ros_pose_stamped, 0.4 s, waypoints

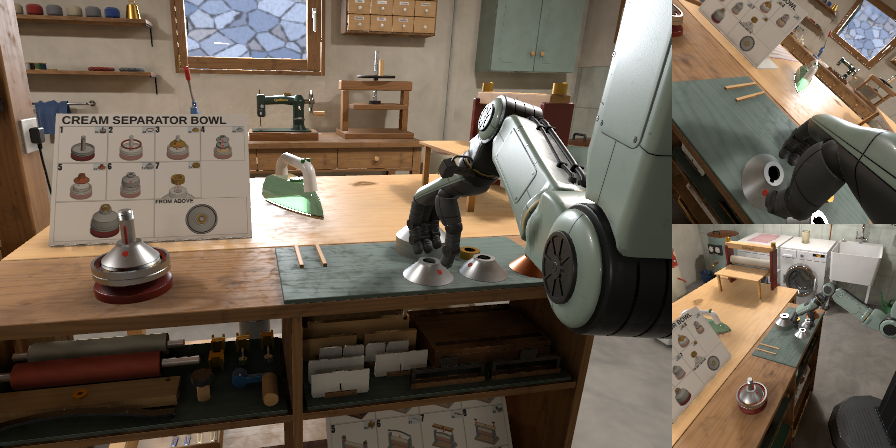R 493 -242 916, 0 0 -100, 98 -18 0, 53, tips 20 19 149, 27 92 150, 5 92 150, -16 92 145. Camera -19 345 1199, 77 -56 -30, -58 -81 2
pose: {position: {x: 0.4925, y: -0.2418, z: 0.9158}, orientation: {x: -0.767, y: -0.641, z: 0.001, w: 0.002}}
gripper: {position: 0.0532}
thumb: {thumb_x: 0.0196, thumb_y: 0.0194, thumb_z: 0.1485}
index: {index_x: 0.0273, index_y: 0.0917, index_z: 0.1502}
middle: {middle_x: 0.0051, middle_y: 0.0917, middle_z: 0.1500}
ring: {ring_x: -0.0160, ring_y: 0.0923, ring_z: 0.1455}

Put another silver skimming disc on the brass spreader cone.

pose: {position: {x: 0.4921, y: -0.2414, z: 0.9038}, orientation: {x: -0.768, y: -0.641, z: 0.001, w: 0.000}}
gripper: {position: 0.0502}
thumb: {thumb_x: 0.0196, thumb_y: 0.0214, thumb_z: 0.1483}
index: {index_x: 0.0273, index_y: 0.0908, index_z: 0.1497}
middle: {middle_x: 0.0051, middle_y: 0.0908, middle_z: 0.1505}
ring: {ring_x: -0.0160, ring_y: 0.0919, ring_z: 0.1454}
